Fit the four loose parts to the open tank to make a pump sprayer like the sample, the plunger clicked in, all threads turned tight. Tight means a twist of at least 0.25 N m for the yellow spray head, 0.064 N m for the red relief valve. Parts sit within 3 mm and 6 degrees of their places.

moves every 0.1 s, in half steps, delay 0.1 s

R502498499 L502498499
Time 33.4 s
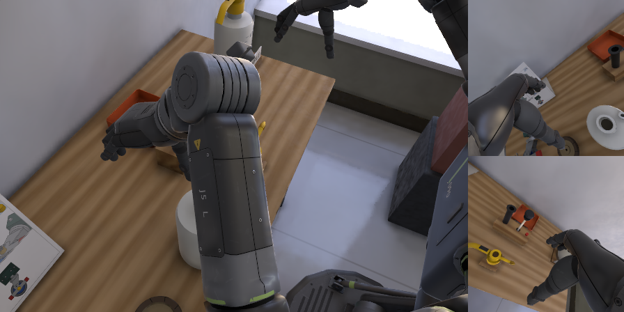C551 R547608422500600500411500546096t515488623i521606624m504606625r487607622l472604602e625589459 L481606340500600500589500455096t515512623i521394624m504394625r487393622l472396602e520599264

B500505500
B500517500
B501532500
B501542500
B501545500
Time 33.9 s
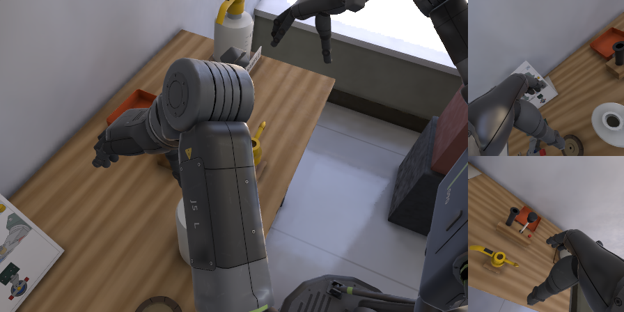C551 R543608413500600499411500546096t515488623i521606624m504606625r487607622l472604602e619588449 L476606331500600499589500454096t515512623i521394624m504394625r487393622l472396602e515599253

B500540500
B500527500
hold
hold
hold
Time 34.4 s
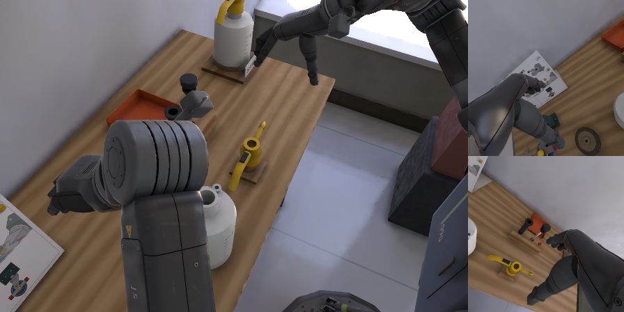C551 R537608402500600500411500546096t515488623i521606624m504606625r487607622l472604602e616589439 L470606319500600500589500454096t515512623i521394624m504394625r487393622l472396602e509598244

hold
hold
hold
hold
hold
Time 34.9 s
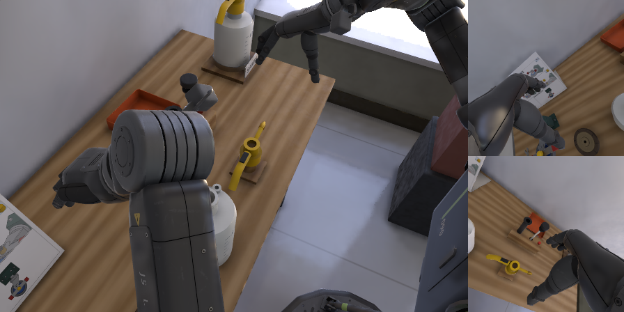C551 R536608401500600500411500546096t515488623i521606624m504606625r487607622l472604602e614589439 L470606319500600500589500455096t515512623i521394624m504394625r487393622l472396602e509599244

hold
hold
L502498499r500504501
Li501500500m501500500r500524499l501512505
Li502500500m502500500r501558481l504543504
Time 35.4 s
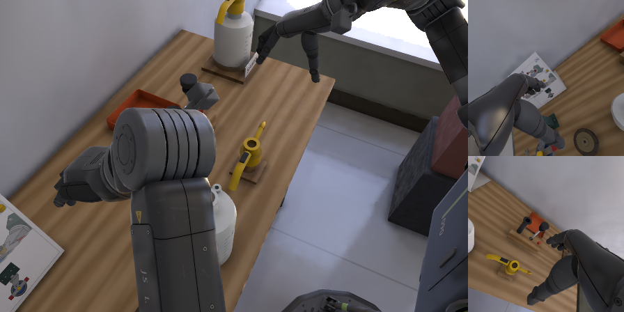C551 R537608402500600500411500546096t515488623i521606624m504606625r487607622l472604602e615589439 L470606320500600500589500455096t515512623i521394624m504394625r488401623l472398604e509599244

Li502500500r502559455l507562480
Lr503537450l505549456
Lr501510468l503521458
Lr501501490
Lr500500498l500499492
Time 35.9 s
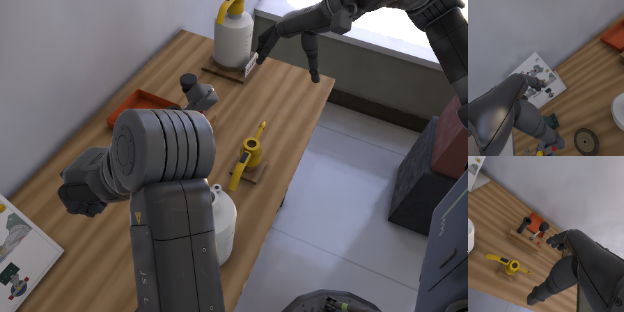C551 R537608402500600500411500546096t515488623i521606624m504606625r487607622l472604602e615589439 L470606320500600500589500455096t515512623i523394624m506394625r490460571l478462564e509599244

Lr500500498l500499497
Ri499500500m500490500r500497501 Lr500499496l500500497
Ri497500500m500466493r500476499l501488505
Ri495500500m501445471r501442481l504457504 Lr500500498
Ri495500500m502452457r502441455l507438480 Lr500500499
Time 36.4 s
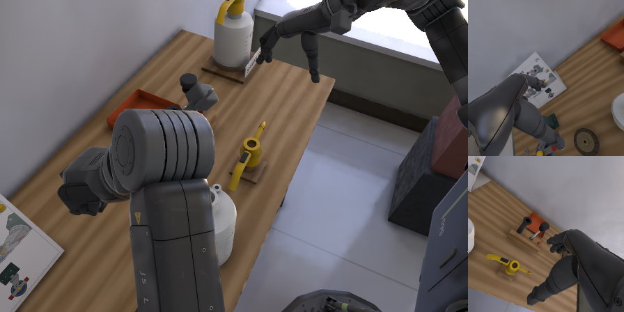C551 R537608402500600500411500546084t515488623i518605624m504569616r487576619l473587608e615589439 L470606320500600500589500455096t515512623i523394624m506394625r490460567l478461559e509599244

Rm502474462r503463450l506451456
Rm501493480r501490468l503479457
Rm500498493r501499490l500498479
Rm500499495r500500498l500500495
Rr500500498l501500498
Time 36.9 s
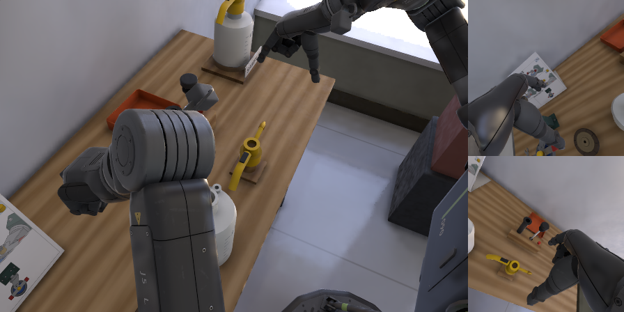C551 R537608402500600500411500546072t515488623i515605624m506543577r490540571l478538563e615589439 L470606320500600500589500455096t515512623i523394624m506394625r490460566l478461559e509599244

Rr500500495l500501496
Rr500501497l500501497
Rr500500498
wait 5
R491508513t500503501i500492502 L506506500505500497500t500497501i501506501m500503500
R477520529t500508502i500486502 L511516501513500495500t500492501i501511501m500508500
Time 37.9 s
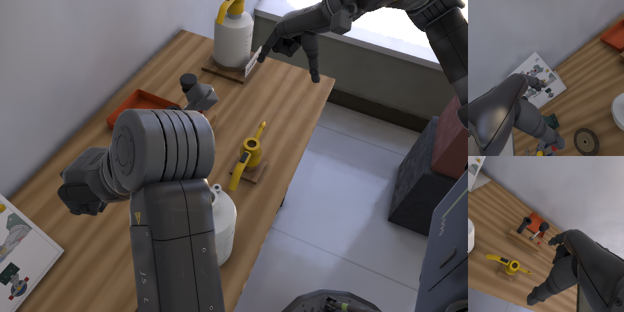C551 R537608402500600500411500546071t515488623i515605624m506543575r490540566l479539560e614589439 L470606320500600500589500455096t515512623i523395624m506394625r490460566l478461559e509599243

R460532545500498500500t500511501i500484501 L517526502522498490500t500488501i500514501m500512500
R451540556t500512501i500488500 L521534503528498487500t500488500i500512500m500512500
R446546564t500510500i500490500 L523538502531498486500t500489500i500504500m500512500
R443546567501498502500t500510500i500488500 L523540502531498486500t500495500i500504500m500505500
R441548569t500510500i500489500 L526542504533498483500i500499500m501500500
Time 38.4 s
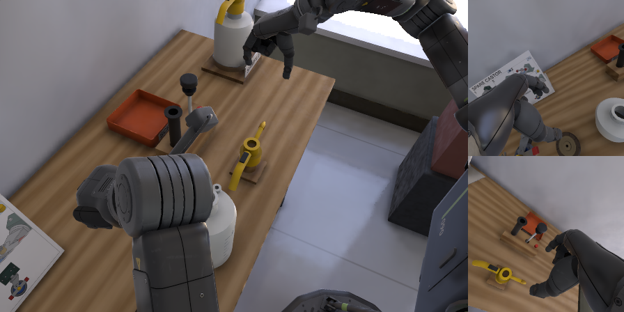C551 R525618416501600500411501545045t515503625i515584626m506543575r490540566l479539560e612596441 L475614322510597522590501456070t515496624i524411626m506411625r490460566l478461559e512610233

R442548571501498502500t500510500i500489500 L526542506533498483500t500491500i500504500m500502500r500500499l501499500
R442550571501498502500t500509500i500495500 L526544506533498485500t500498500i500501500r500500499
R441548569501498502500t500509500i500496500 L526542504533498485500t500493500i500504500m500504500
R441548569t500509500 L526542504533498483500t500502500i500500499m500501500r500500501
R440550569502498501500t500506499i501490498m500501499r500501499l500500499 L524544504533498483500t500502500i500500499
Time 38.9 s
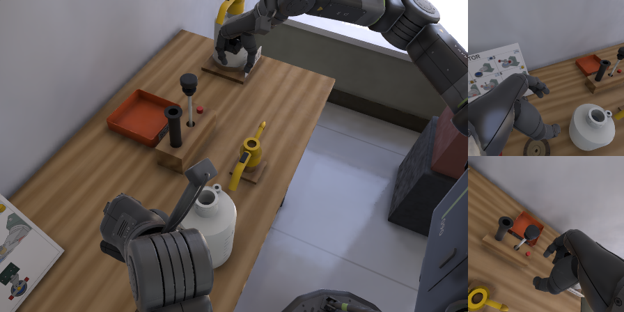C551 R509631434501600499410501543024t515518625i515572626m506543574r490540566l479539560e605603439 L482626324522584549591501458060t515489624i524415626m506414625r490460566l479461559e518620221

R442558563t500501500i500499500m500501500l501500500 L524546506533498485500i500499500
R445566551501498502500t500501500 L525544508533498485500
R455578532 L528544513533498485500e529518468
R462588514 L528544522533498485500e522518480
R472592495 L529542532531498484500
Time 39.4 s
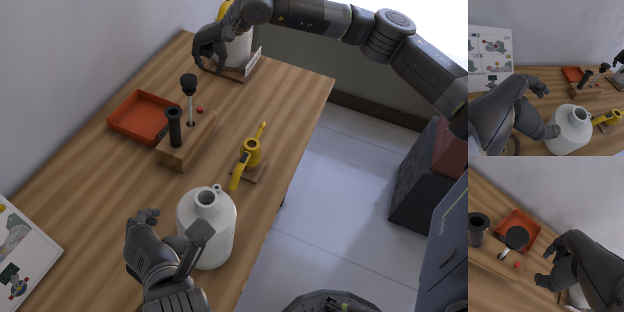C551 R495649447501600500409501541020t515522625i515570626m506544574r490541566l479539559e594612434 L488637328531562572592501460063t515492624i524414625m506414625r490460567l479460559e526627212

R482586486 L529536538528500487500
R488570485 L525530539522500490500
R493550489 L519520534516498492500
R496526493 L511508520509500496500
L506502507504500499500
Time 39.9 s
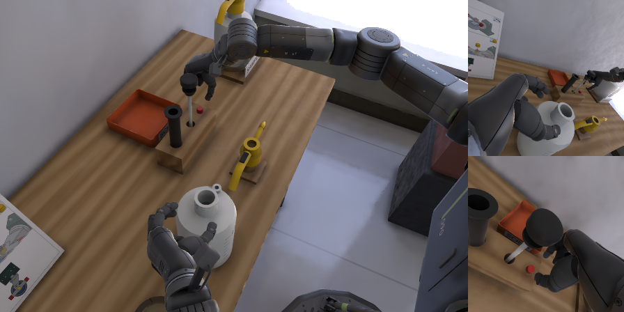C551 R490668445500600500409500541020t515522625i515570626m506544574r490541566l479539559e591619432 L494644337536543583592499461063t515492624i524414625m506414625r490460567l479460559e526633214

hold
hold
hold
hold
R504496501 L502496499
hold
